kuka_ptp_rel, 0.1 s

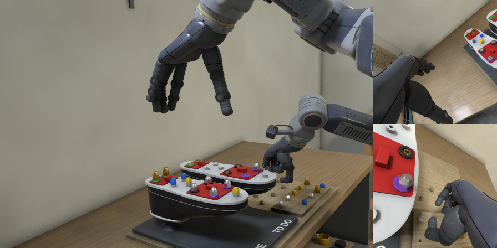R joints 47 27 -75 106 -3 -92 55, 477 -179 93, -1 0 -100, 92 -40 0, 14, tips 17 27 107, 18 67 107, 6 44 74, -10 40 66, -21 39 59. L joints -44 103 57 123 -81 -104 -77, 392 265 381, 0 0 -100, -100 0 0, 96, tips 15 12 123, 21 -106 124, 4 -106 125, -13 -107 122, -28 -104 102. Torso joints 675. Base. Camera 2 747 482, 64 -74 -20, -77 -64 -6

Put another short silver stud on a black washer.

R: PTP_REL {A1 4.39, A2 -2.08, A3 -3.09, A4 -1.27, A5 -0.96, A6 4.10, A7 -2.06}
R: GRIP(13.9)
R: SET_little({little_x -0.3, little_y -0.1, little_z 1.1})
L: PTP_REL {A1 -0.08, A2 -0.04, A3 -0.03, A4 0.02, A5 0.00, A6 0.01, A7 0.06}
